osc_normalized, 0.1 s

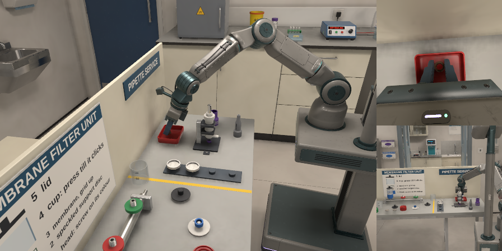R 673 324 32, 40 6 -91, 13 -99 0, 22. Camera 253 1235 612, 30 -82 -49, -95 -33 -3

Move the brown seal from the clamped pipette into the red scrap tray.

[0.000, 0.000, 0.000, 0.000, 0.000, 0.000, 0.99]
